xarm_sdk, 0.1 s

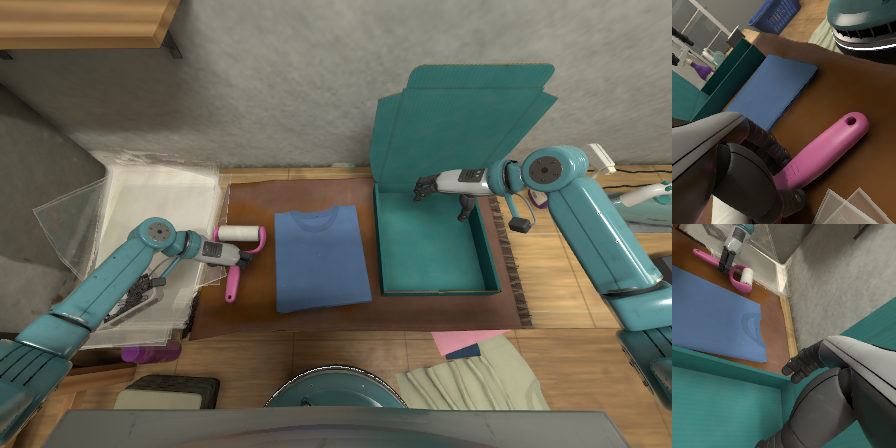R 573 -234 200, 0 1 -100, 50 87 1, 90, tips 15 -6 124, 21 99 125, 4 99 125. L 486 272 31, 7 0 -100, -1 100 0, 21, tips 15 -29 124, 21 -63 125, 4 -66 125. Base. Head 0 65. Camera 285 0 725, 42 0 -91, 0 -100 0
right.set_servo_cartesian([572.6, -233.7, 200.5, 179.6, 0.1, 150.3])
right.set_gripper_position(795)
right.move_thumb(15.1, -5.7, 124.2)
right.move_index(21.1, 98.9, 125.3)
right.move_middle(4.1, 99.2, 125.3)
left.set_servo_cartesian([486.4, 271.5, 30.8, 179.8, 4.1, -179.3])
left.set_gripper_position(184)
left.move_thumb(15.1, -28.8, 123.9)
left.move_index(21.1, -62.7, 125.1)
left.move_middle(3.9, -66.5, 125.1)
base.move(0.0, 0.0, 0.0)
head.move(0.1, 65.1)

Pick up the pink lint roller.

right.set_gripper_position(796)
right.move_thumb(15.3, -5.2, 124.7)
right.move_index(21.1, 99.0, 125.3)
right.move_middle(4.1, 99.0, 125.3)
left.set_servo_cartesian([486.5, 271.6, 47.0, 179.8, 2.6, -179.3])
left.set_gripper_position(52)
left.move_thumb(19.1, -60.8, 110.6)
left.move_index(20.2, -42.6, 116.5)
left.move_middle(4.1, -54.7, 120.9)
base.move(0.1, 0.2, 0.0)
head.move(0.3, 65.1)
